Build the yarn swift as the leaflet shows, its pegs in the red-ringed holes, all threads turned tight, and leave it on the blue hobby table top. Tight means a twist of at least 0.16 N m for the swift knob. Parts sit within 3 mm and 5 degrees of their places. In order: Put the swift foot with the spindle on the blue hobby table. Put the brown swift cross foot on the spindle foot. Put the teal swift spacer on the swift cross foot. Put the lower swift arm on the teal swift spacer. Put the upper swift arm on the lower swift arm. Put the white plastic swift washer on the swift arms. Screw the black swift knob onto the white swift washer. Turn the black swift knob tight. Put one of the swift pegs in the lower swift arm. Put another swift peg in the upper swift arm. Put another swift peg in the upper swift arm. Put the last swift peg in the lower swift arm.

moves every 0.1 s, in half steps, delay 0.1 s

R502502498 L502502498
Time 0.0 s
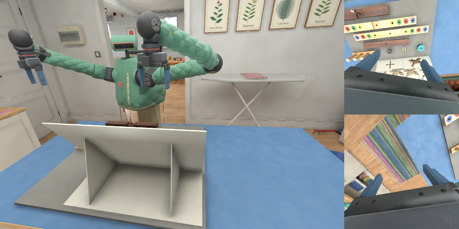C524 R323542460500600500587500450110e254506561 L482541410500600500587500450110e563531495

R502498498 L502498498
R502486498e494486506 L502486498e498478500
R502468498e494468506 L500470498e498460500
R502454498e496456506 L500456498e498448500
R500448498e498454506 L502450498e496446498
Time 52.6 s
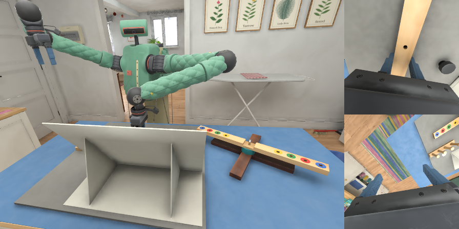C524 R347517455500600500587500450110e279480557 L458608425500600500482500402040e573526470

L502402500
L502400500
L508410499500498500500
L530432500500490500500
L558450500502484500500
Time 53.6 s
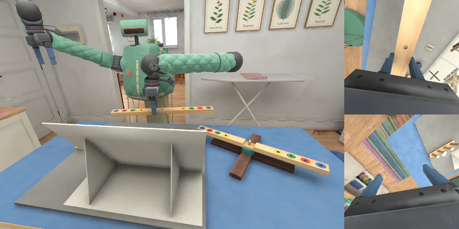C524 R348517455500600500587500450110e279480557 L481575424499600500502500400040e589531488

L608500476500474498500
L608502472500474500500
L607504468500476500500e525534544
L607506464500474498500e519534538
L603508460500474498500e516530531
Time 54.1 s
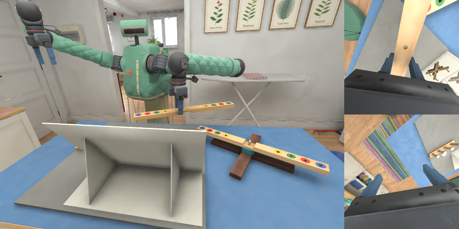C524 R348517456500600500587500450110e279481557 L513574417499600500528500404040e601543505

L600510455500474498500e512520525
L600514453500474498500e509514519
L598516449500476500500e505512512
L596518445500476500500
L595518441500474498500
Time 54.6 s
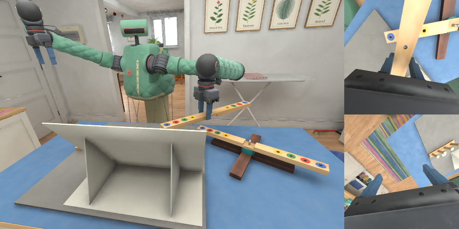C524 R348517456500600500587500450110e279480557 L539577406499600500550501413040e603548510

L593522439500474498500
L589526435500474498500
L585530432500474498500
L577534432498474498500
L569540435498476498500
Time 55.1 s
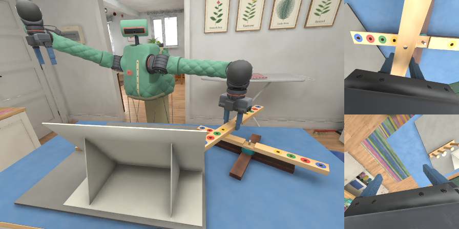C524 R348517456500600500587500450110e279480557 L563583390499600501569501428040e602543506

L550542452500482498500
L526538468500488498500
L509524485
L503510492500498500500
hold
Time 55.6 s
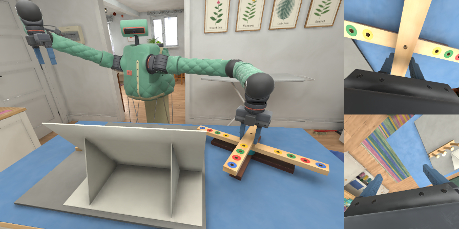C524 R348517455500600500587500450110e279480557 L572591381500600500578500437040e600541503

hold
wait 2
L498504496
hold
hold
L500504498
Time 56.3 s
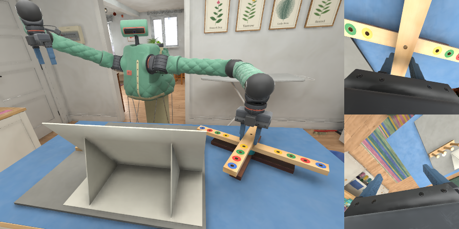C524 R348517455500600500587500450110e279480557 L572591381500600500578500437040e599541502

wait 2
L500514496500502498500
L500526496
L500528498
L502522498
L502520498e498506500
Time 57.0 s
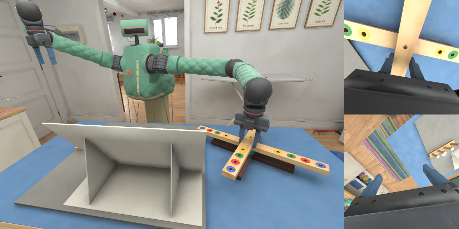C524 R348517455500600500587500450110e279480557 L572595381500600500577500437040e599541502

L500522498e500506500
L500516498e500504500
Le500502500
hold
hold
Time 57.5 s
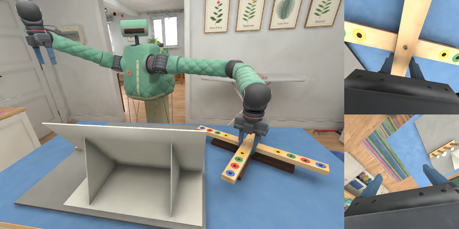C524 R348517455500600500587500450110e279481557 L572599381500600500577499437040e599542502

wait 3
L502502498
hold
hold
L502508498
L502514498
L500518498
L500516498
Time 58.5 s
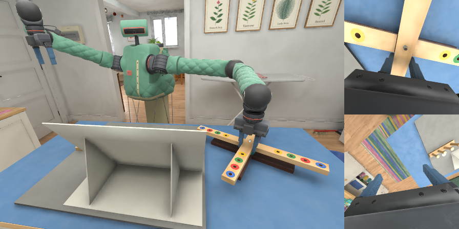C524 R348517455500600500587500450110e279481557 L572600380500600500577499437040e599542502

hold
L502506498
hold
hold
L502504498500502500514
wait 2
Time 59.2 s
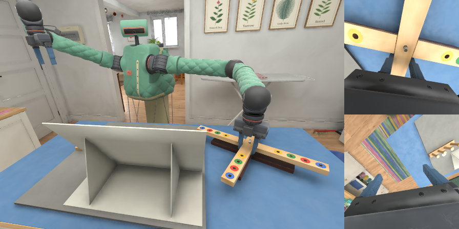C524 R348517455500600500587500450110e279481557 L572601380500600500577500436040e599542502

hold
L500504498
hold
L500492498
L500470498
L494458498502498500500
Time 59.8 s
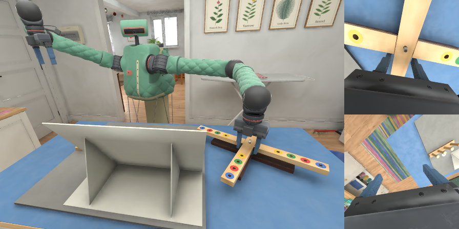C524 R348517455500600500587500450110e279481557 L572599381500600500577499436054e599542503

L484462497
L460472499500496500500
L428482501500492500500
L404492501500492500500
L392498502500490500500
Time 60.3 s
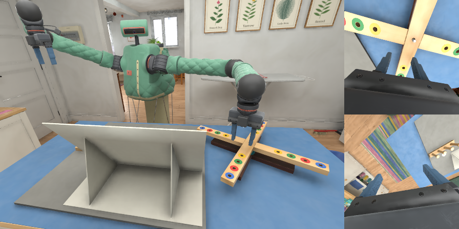C524 R348517456500600500587500450110e279481557 L563591381500600500579500439054e598540501

L390500502500490500500
L390500502502490502500
L389504504502490502500
Re496502504 L387506504500490502500e471470460
L387506504500490500500
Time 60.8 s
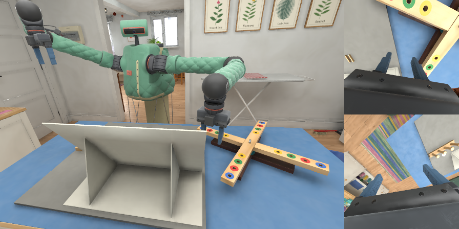C524 R348517455500600500587500450110e279481557 L534590382500600500584500446054e593535492

L383502503500488500500
L381504503500490502500
L391508504500490502500
L389508504500490502500
L389508504502490502500e446468448
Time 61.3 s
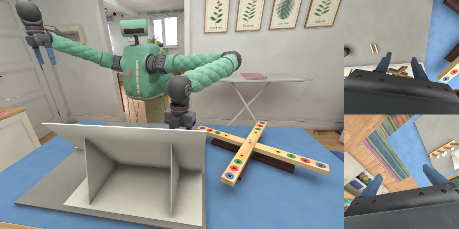C524 R347517455500600500587500450110e279481557 L503591384501600500589499455054e583527480

L389508504500490502500e442464447
L387508504500490500500e434466445
L389510504500490500500e432470447
L389510504500490502500e430474449
L389510506500490502500e424474448
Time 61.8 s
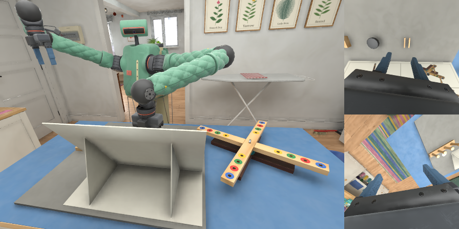C524 R347517455500600500587500450110e279481557 L470593385501600500593499464054e563518463

L393510506500490500500e422478450
L391510504500490502500e417480452
L389512506500490502500e413482453
L391512506500490502500e409484455
L391514506500490500500e405486457
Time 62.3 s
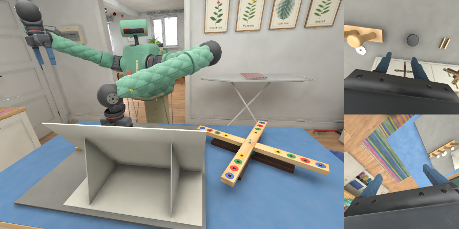C524 R347517455500600500587500450110e279481556 L442595386500600500596500473054e546514453

L393516506500490500500e405490461
L397520506500490502500e406494465
L413522505498492502500e418498472
L440522503498494502500e437502479
L468518502
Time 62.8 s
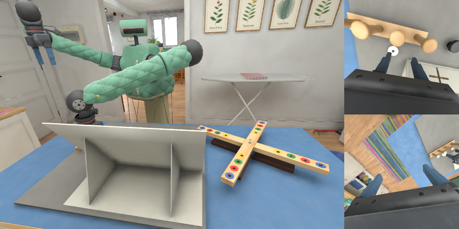C524 R347517455500600500587500450110e279480556 L414600388501600500598500481054e523512444

L488508501
hold
hold
hold
hold
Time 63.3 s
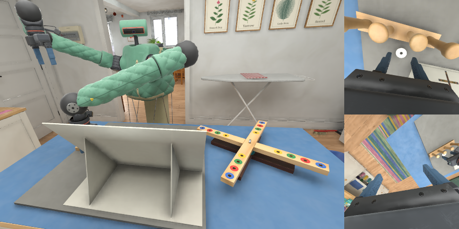C524 R347517455500600500587500450110e279480556 L410602388500600500598500483054e519513442

hold
L504498502
hold
hold
hold
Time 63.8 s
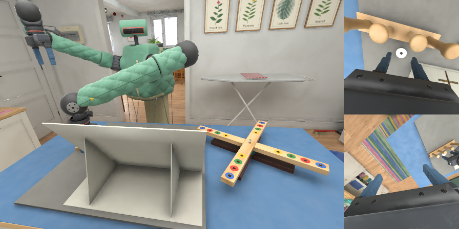C524 R347517455500600500587500450110e279480556 L410602388500600500598500483054e519513442

hold
L500520500
L500536502
L502542502
L502530500
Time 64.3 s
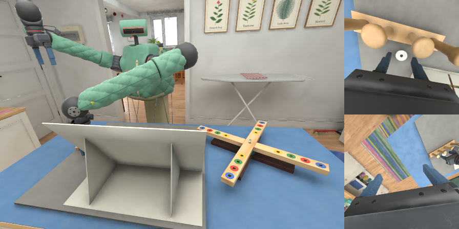C524 R347517455500600500587500450110e279480556 L410607388500600500598500483054e518515442

L502516500
hold
hold
hold
L502502500500500500460
L502502500500500500460
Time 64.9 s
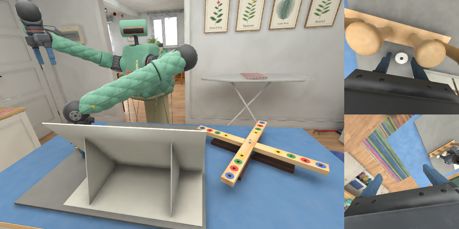C524 R347517455500600500587500450110e279480556 L409610388500600500598500483054e518517441

L502500500500500500460
hold
L504500502500500500467
Le490490499
L504496500
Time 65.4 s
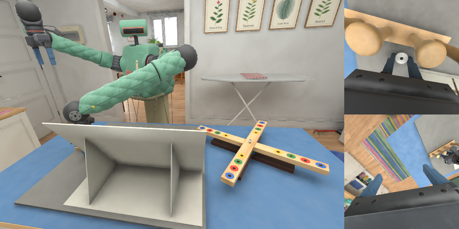C524 R347517455500600500587500450110e279480556 L410610388500600500598500483033e518516441

L510480501500498500500
L522464500500494500500
L552456500500490500500
L582460500502488500500e564480525
L602468500502486500500
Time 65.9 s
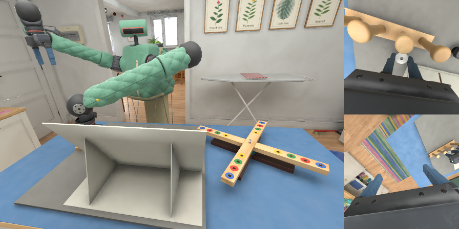C524 R347517455500600500587500450110e279480556 L417603388500600500599500488033e523514444

L606472500500486500500
L608478498500486500500
L608482500500486500500e579502540
L610484500500484500500e577504542
L610486500500484500500e575508544
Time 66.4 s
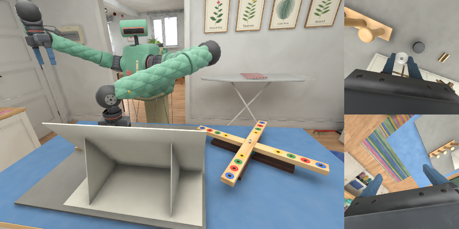C524 R347517455500600500587500450110e279481557 L445596388500600500600500501033e547514454

L610488500502486500500e573512546
L610488500500486498500e571516547
L610488498500486498500e570530549
L612492498500484500500e570544551
L610494500500484500500e562536551
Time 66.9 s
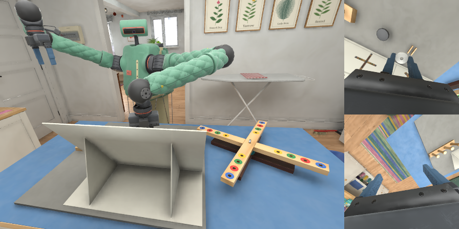C524 R347517455500600500587500450110e279481557 L478592388500600500599500517033e572522470

L610492500500486498500
L610492498500486500500
L612494498500484500500
L610496498500484500500
L608496498500486498500
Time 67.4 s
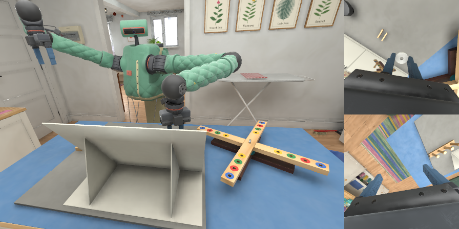C524 R348517455500600500587500450110e279481557 L507590388499600500595501530033e587531485

L610498498500486498500
L608498498500486500500
L610500498502484500500
L610500498500484500500
L612500498500486498500
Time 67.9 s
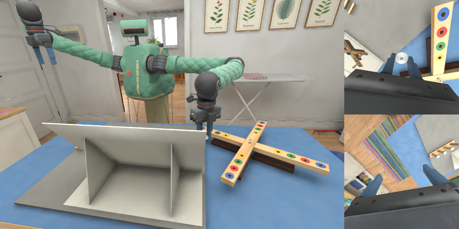C524 R348517455500600500587500450110e279481557 L537589388499600500590501543033e596538497

L610502498500486498500
L609504496500486498500e517522535
L609506496500484500500e518524533
L605506496500484500500e514520527
L600510498500486498500e512518525
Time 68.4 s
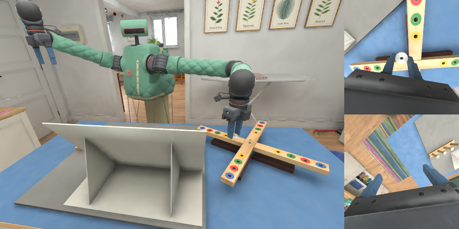C524 R348517456500600500587500450110e279481557 L563589388499600500584501554033e601543505

L576512498500490498500
L550516498500494500500
L524512496
hold
hold
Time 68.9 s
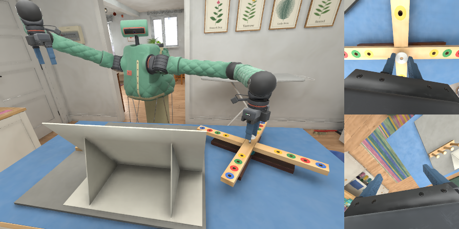C524 R348517456500600500587500450110e279481557 L578591388500600500580500559033e603546509

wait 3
L498506496
hold
L500506496
hold
hold
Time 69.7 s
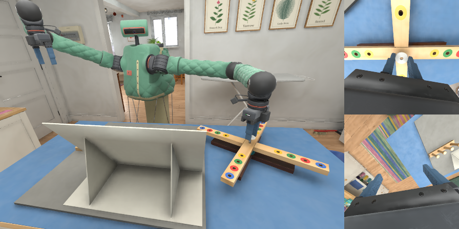C524 R348517456500600500587500450110e279481557 L578591387500600500580500559033e603546509

L500512496
L500520496
L500522496
L500522498
L500524498
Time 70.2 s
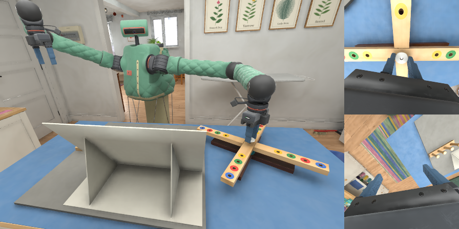C524 R348517456500600500587500450110e279481557 L578594387500600500580500559033e603546509

L500524498
L500516496
hold
hold
hold
L500504498500498500522
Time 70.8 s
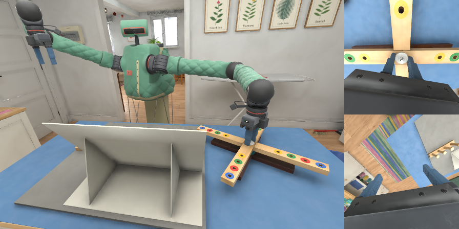C524 R348517456500600500587500450110e279481557 L578597387500600500580500559033e603545509

hold
hold
hold
L498492498
L494470498
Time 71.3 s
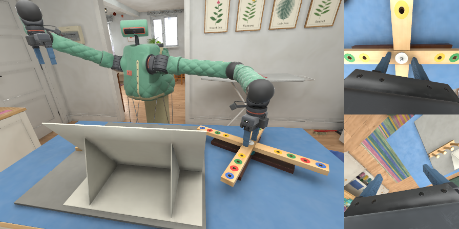C524 R348517456500600500587500450110e279481557 L578597387500600500580500560055e603546509

L472456498500496500500
L438458501502490500500
L408468503502488500500
L395482504500488500500
L391492504500488500500
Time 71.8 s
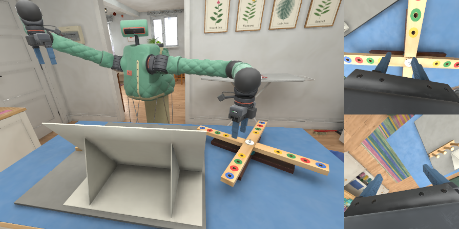C524 R347517456500600500587500450110e279481557 L562587388500600500576500565055e602543507

L387498506502488500500
L389504506502488500500
L389506504500488502500
L389508504500488502500
L385510505500488500500
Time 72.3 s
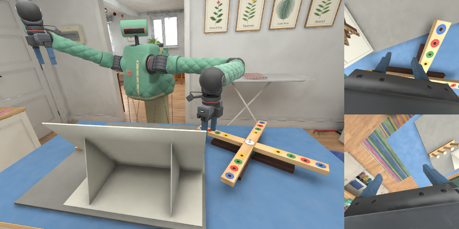C524 R348517455500600500587500450110e279481557 L532586390500600500568500574055e597538498

Re494502506 L387512506500488500500e467470453
L389512504500486502500e463464453
L387512504500486502500
L385516507502488502500
L387520506502488502500
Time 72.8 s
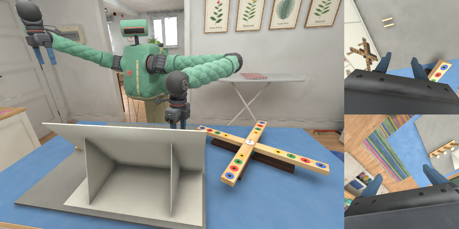C524 R347517455500600500587500450110e279481557 L502588392501600500558500581055e588531486

L387520506500488500500
L389520506500488500500e438468441
L393522506500488502500e438466445
L393524506500488502500
L397530506500488502500
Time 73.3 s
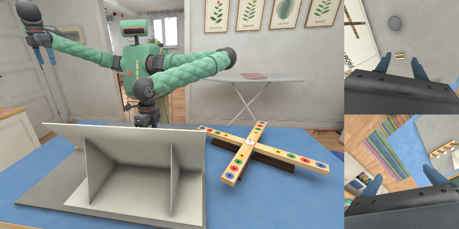C524 R347517455500600500587500450110e279481557 L469594394501600500548499588055e569521467

L415532506500490502500
L440530503500492502500
L468522502
L490510501500498500500
hold
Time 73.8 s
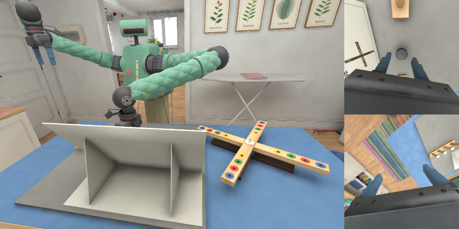C524 R347517455500600500587500450110e279481556 L454600395500600501542499591055e559521460

hold
hold
hold
hold
L504498502
hold
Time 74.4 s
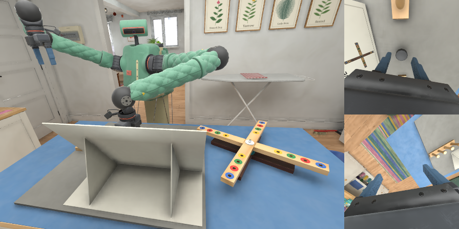C524 R347517455500600500587500450110e279481556 L454600395500600501542499591055e559521460

L504498502
L504500500e498490500
hold
L502502500
L502518498498500502500
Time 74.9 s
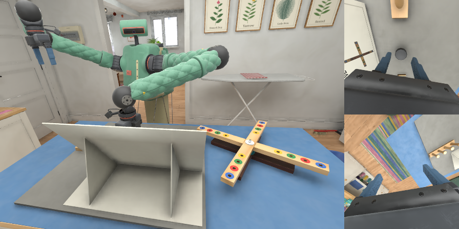C524 R347517455500600500587500450110e279481556 L455600395500600501542499591055e559520460

L500536496
L502540498
L502536500
L502522500
hold
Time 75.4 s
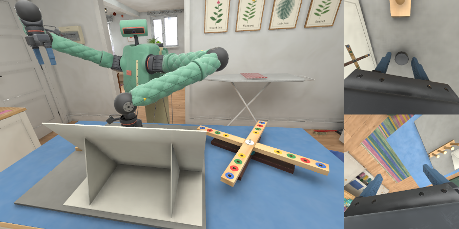C524 R347517455500600500587500450110e279481556 L454607395500600500542500591055e559522460

hold
L502500500500500500460
L502500500500500500460
L502502500500500500460
L502502500500500500460
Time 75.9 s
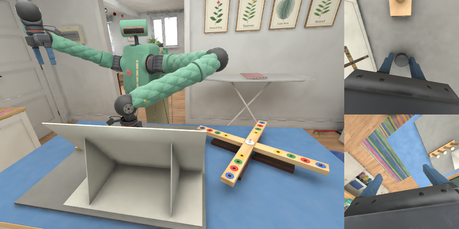C524 R347517455500600500587500450110e279481556 L454608395500600500542500591034e558523459

L502500500500500500490
L508490501500498500490
L518476499500496500490
L544470497500492502500e528490522
L575472496500486502500
